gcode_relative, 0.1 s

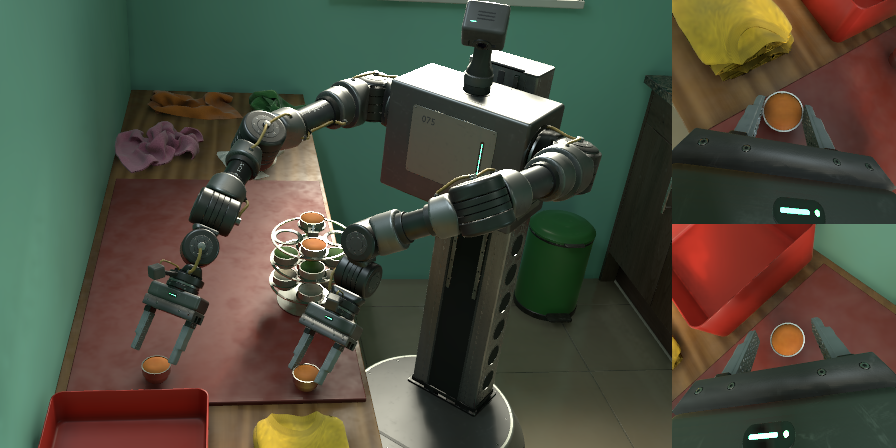R 857 -167 75, 69 15 -71, 21 -98 0, 73. L 681 59 48, 71 2 -70, 3 -100 0, 51. Base. Camera 1662 794 1083, -71 -50 -50, -61 79 8

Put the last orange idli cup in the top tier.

T2 G91 G1 X-4.6 Y-1.4 Z17.2 A0.0 B0.0 C-1.0 S43.0
